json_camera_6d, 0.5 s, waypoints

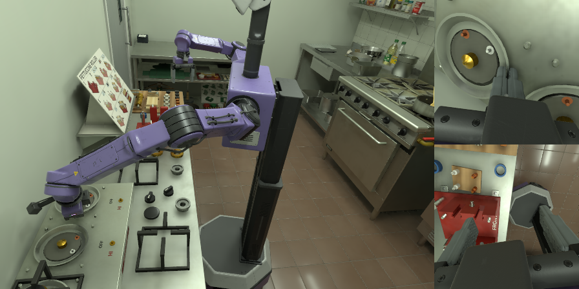R -188 -353 1456, -9 83 55, 90 -16 40, 94. L -441 216 849, -23 56 80, 34 81 -47, 4. Base. Camera 771, 9 -83 -55
{"right": {"position": [-0.188, -0.353, 1.456], "rotation": [-0.421, -0.530, 0.736, 0.902, -0.162, 0.399], "gripper": 0.094}, "left": {"position": [-0.441, 0.216, 0.849], "rotation": [0.912, -0.156, 0.379, 0.336, 0.814, -0.474], "gripper": 0.004}, "base": [0.000, 0.000, 0.000]}

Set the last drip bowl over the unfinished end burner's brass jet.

{"right": {"position": [-0.188, -0.353, 1.456], "rotation": [-0.421, -0.530, 0.736, 0.902, -0.162, 0.399], "gripper": 0.094}, "left": {"position": [-0.441, 0.218, 0.850], "rotation": [0.912, -0.148, 0.383, 0.335, 0.809, -0.484], "gripper": 0.000}, "base": [0.000, 0.000, 0.000]}
